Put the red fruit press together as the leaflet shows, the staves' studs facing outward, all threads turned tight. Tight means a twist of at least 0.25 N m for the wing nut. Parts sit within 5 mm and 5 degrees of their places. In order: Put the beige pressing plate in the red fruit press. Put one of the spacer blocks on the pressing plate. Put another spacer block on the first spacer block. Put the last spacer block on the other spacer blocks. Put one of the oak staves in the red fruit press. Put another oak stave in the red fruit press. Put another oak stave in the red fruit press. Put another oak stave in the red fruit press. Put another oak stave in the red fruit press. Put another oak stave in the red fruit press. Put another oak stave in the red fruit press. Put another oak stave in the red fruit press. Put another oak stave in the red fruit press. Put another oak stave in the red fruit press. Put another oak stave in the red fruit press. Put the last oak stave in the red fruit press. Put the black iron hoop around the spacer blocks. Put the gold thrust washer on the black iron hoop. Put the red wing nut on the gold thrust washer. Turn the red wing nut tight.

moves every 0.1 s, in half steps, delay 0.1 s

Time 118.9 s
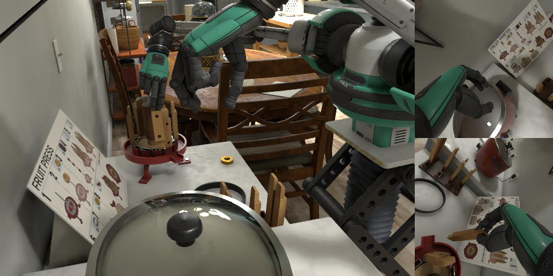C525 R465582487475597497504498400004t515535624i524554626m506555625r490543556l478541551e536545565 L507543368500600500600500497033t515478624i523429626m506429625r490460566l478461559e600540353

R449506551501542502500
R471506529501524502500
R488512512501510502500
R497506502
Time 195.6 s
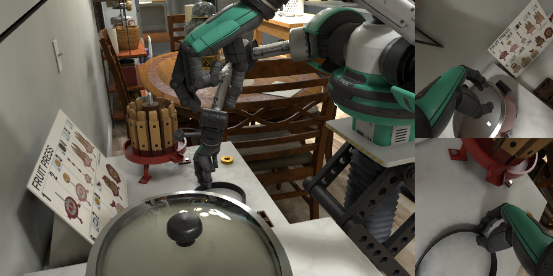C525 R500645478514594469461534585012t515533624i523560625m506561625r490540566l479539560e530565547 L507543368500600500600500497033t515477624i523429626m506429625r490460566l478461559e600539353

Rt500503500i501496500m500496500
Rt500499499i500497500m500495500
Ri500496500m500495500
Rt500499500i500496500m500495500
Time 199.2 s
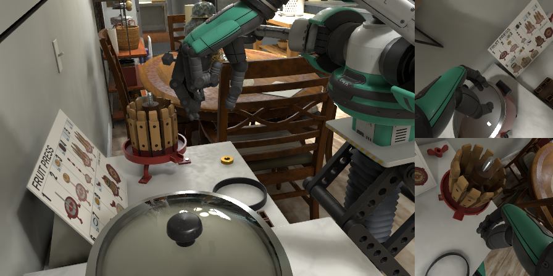C525 R493596496515595474451530582000t516551619i522551625m507546623r490543557l478541552e536544564 L507543368500600500600500497033t515477624i523429626m506429625r490460566l478461559e600539353

R503500498t498503496i500494498m497500499r500499501l500500501
R506506494t496489501i499507501m498511503r500500503l500500503
R517528485499498498500t497476504i501519503m500519504r500498505l500499504
R530556476497496499500t497475505i502515503m500520505r500498508l501498506
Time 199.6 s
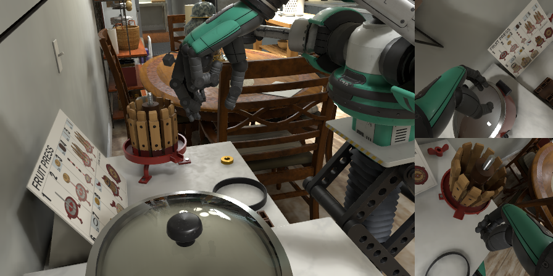C525 R494597495515595474451530582000t515548617i526552626m504550623r490542559l478541554e536544564 L507543368500600500600500497033t515478624i523429626m506429625r490460566l478461559e600539353

R540580470497496499500t499484503i501511501m501512502
R546592464497496499500t500494501i499504499r500499503l501499503
R548596460498496497500t501499502i498502499r500500501e489534477
R548596460498496497500i498501499m501500499e488534472
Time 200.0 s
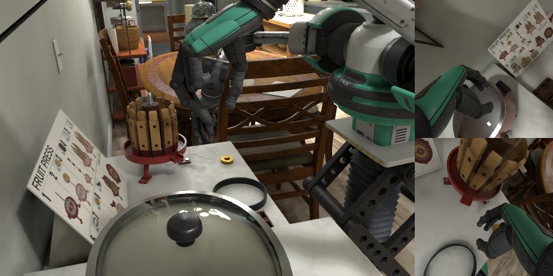C525 R503615488517595473449532580025t513526622i526566627m505567627r490540566l479539559e534551561 L507543368500600500600500497033t515477624i523429626m506429625r490460566l478461559e600539353

R546588464497496499500t501501501e490536471
R540576470497496499500i499500499m501499499
R527554482i499499500
R511532491t501501501
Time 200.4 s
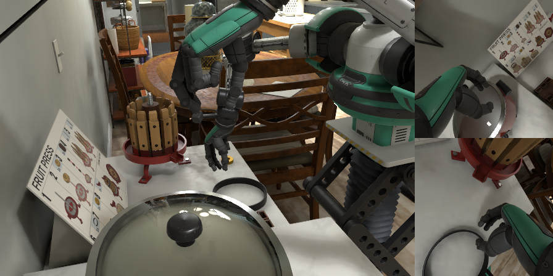C525 R512633481519594472447534578025t514527623i525566626m506566626r490540566l479539559e532558555 L507543368500600500600500497033t515478624i523429626m506429625r490460566l478461559e600539353

R503512498t501502501i499499500
hold
R500500500
R500500500
hold
R502512503
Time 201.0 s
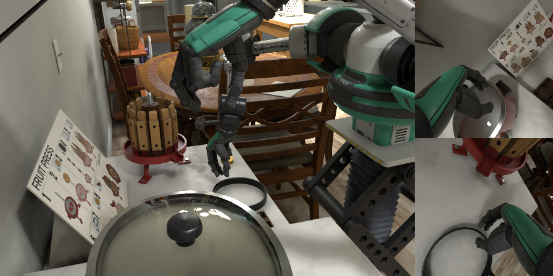C525 R512636480519594472447534578022t515529624i523565626m506566626r490540566l479539559e532561554 L507543368500600500600500497033t515478624i523429626m506429625r490460566l478461559e600539353

R503530510
R501538509
R500534504
R501522502
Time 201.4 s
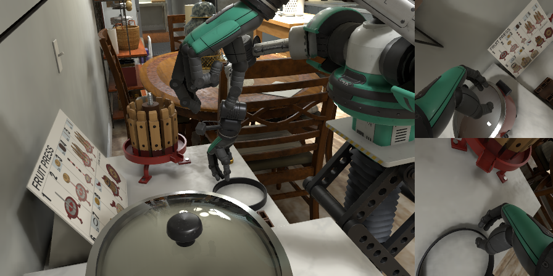C525 R513641481519594472447534578022t515529624i523565626m506566626r490540566l479539559e532563555 L507543368500600500600500497033t515478624i523429626m506429625r490460566l478461559e600539353

R500508500
hold
Rt500501500i500497500m500498500
Rt500505500i500494500m500494500
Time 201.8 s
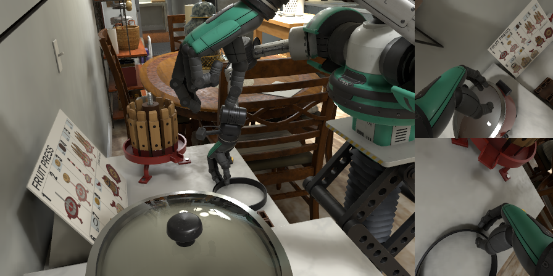C525 R513644482519594472447534578022t515529624i523565626m506566626r490540566l479539559e532564554 L507543368500600500600500497033t515477624i523429626m506429625r490460566l478461559e600539353

Ri500494500
Rt500505500i500494500m500494500
Rt500504500i500494500m500494500
Rt500504500i500493500m500494500
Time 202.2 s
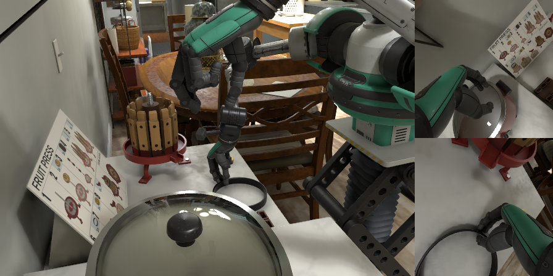C525 R513644481519594472447534578009t515534624i523557626m506559626r490540566l479539559e532564554 L507543368500600500600500497033t515478624i523429626m506429625r490460566l478461559e600539353

Rt500505500i500494499m500494499
Rt500505500i500497499m500495499
Rt501512496i498492497m500494497r500500499
Rt504528486i496484493m499488493r500500497l500500498
Rt506541474i494477488m498481487
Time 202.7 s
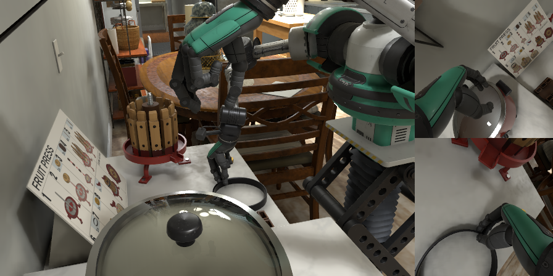C525 R513644482519594472447534578000t515537625i524553626m506553625r490540566l479539559e532564554 L507543368500600500600500497033t515477624i523429626m506429625r490460566l478461559e600539353

R500492500t506541474r500500497l501500497
R500482500499498498500t506542475i493478489m498480488r500500497
R500466500m498480487r500500497l501501498
R498450501r500500497l500500498e499474510
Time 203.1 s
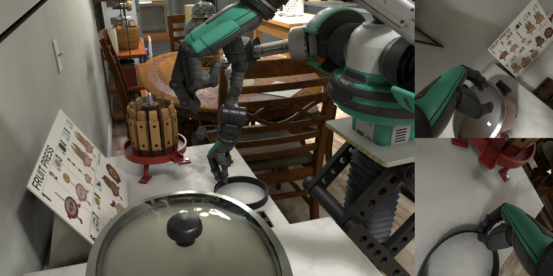C525 R513643481519594473447534578000t514539624i523551625m506553625r490540562l479539556e532564554 L507543368500600500600500497033t515478624i523429626m506429625r490460566l478461559e600539353

R490454499t508542474r500500497l500500498e498476504
R480468498e498484501
R467480496r500501498l500501498e497490495
R457484493e495492491
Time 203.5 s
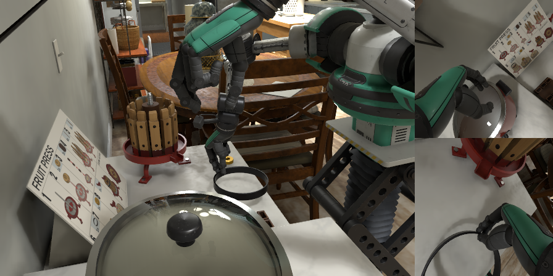C525 R511635481519594473446534577000t514538624i523550625m506553625r490540559l479539554e532560555 L507543368500600500600500497033t515478624i523429626m506429625r490460566l478461559e600539353

R454486492497500499500e494496485
R459488494m498479487r499501499l500501499e496496489
R476494498
R490502499
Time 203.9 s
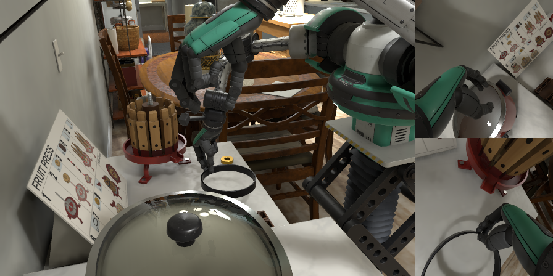C525 R501632480520594472446534577000t514538624i523550625m506553625r490541557l479541552e531558552 L507543368500600500600500497033t515478624i523429626m506429625r490460566l478461559e600539353

R498504501r500501499l500501499
hold
hold
R500490500
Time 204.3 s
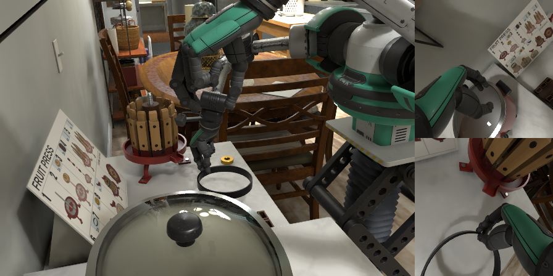C525 R500633480519594472446534577000t514538624i523550625m506553625r490542556l478542551e531559552 L507543368500600500600500497033t515478624i523429626m506429625r490460566l478461559e600539353

R500482500
R502476499
R501472502
R497460506
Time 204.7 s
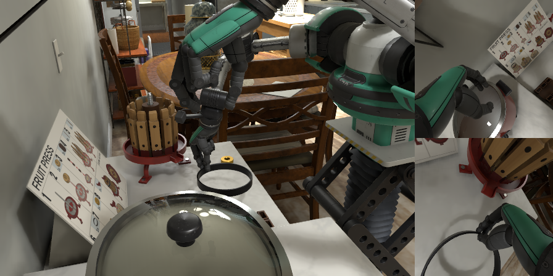C525 R500630480519594472446534577000t514538624i523550625m506553625r490542556l478542551e531558552 L507543368500600500600500497033t515478624i523429626m506429625r490460566l478461559e600539353

R492444514
R485428523500500500500
R482416532502498499500e507460519
R477410536502498499500
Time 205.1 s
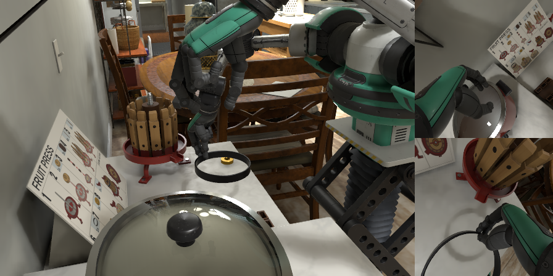C525 R498619482519594473446533577000t514538624i523550625m506553625r490542556l478542551e531554555 L507543368500600500600500497033t515477624i523429626m506429625r490460566l478461559e600539353

R476410538501498502500
R470414541503500501500
R464418545503500501500
R458422548503500501500
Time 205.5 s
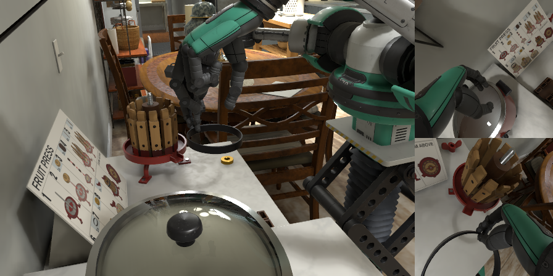C525 R492601491518595475445531578000t514538624i523550625m506553625r490542556l478542551e534546560 L507543368500600500600500497033t515477624i523429626m506429625r490460566l478461559e600539353

R453426551503500501500e510468513
R449430551501500502500
R448436554501500502500
R445442556503502501500
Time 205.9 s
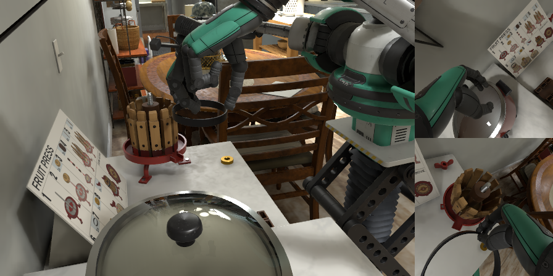C525 R482585501517596477444528578000t514538624i523550625m506553625r490542556l478542551e536540563 L507543368500600500600500497033t515478624i523429626m506429625r490460566l478461559e600540353

R439448559504504502500t509542474i494480489r500501500
R436454561504506502500
R433464560502508503500
R429476560502510503500
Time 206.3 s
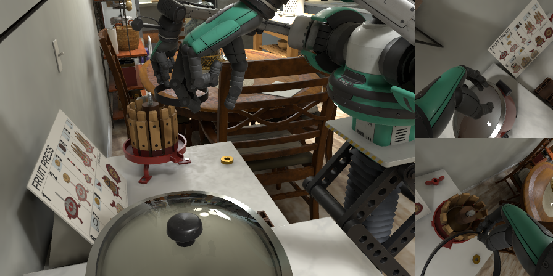C525 R469574514515597480446525580000t514538624i524550625m506553625r490543556l478542551e536536562 L507543368500600500600500497033t515478624i523429626m506429625r490460566l478461559e600539353

R429488560504512502500e491490473
R438498553503510501500e490494471
R449506544501508502500e489498474
R468516528501506502500
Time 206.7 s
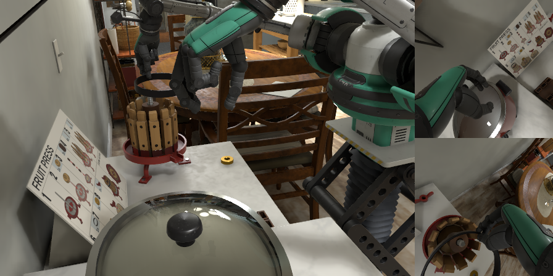C525 R454571527512597481452523585000t514538624i524550625m506553625r490543556l478542551e534535557 L507543368500600500600500497033t515478624i523429626m506429625r490460566l478461559e600540353

R485526514
R495528503
R500522500
R502510499
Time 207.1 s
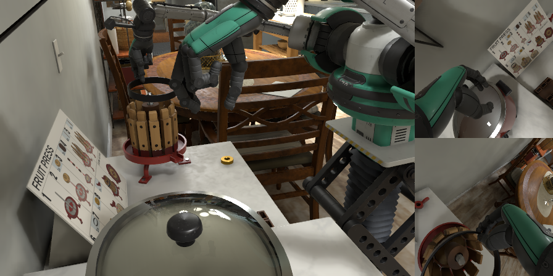C525 R449577531511598482454521586000t514538624i524550625m506553625r490543556l478542551e533537555 L507543368500600500600500497033t515478624i523429626m506429625r490460566l478461559e600539353

R502502499
Rt510543473
hold
R503498501498504501500
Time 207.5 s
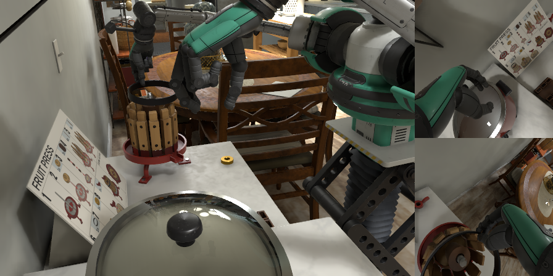C525 R449578531511598482454521586000t514538624i524550625m506553625r490543556l478542551e533537555 L507543368500600500600500497033t515478624i523429626m506429625r490460566l478461559e600539353

R504504500501516506500
R507512500503528510500
R504516500501522506500
R503514501
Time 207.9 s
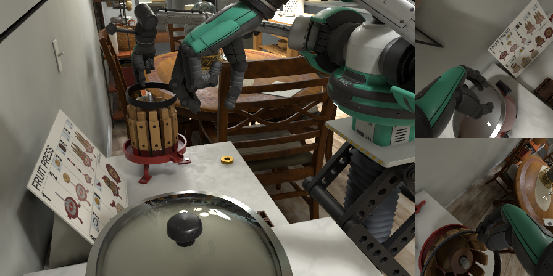C525 R450580531504598483463518591000t515538624i524550625m506553625r490543556l478542551e533538556 L507543368500600500600500497033t515477624i523429626m506429625r490460566l478461559e600539353

R501512502
R500510504
R499508505
R496504509
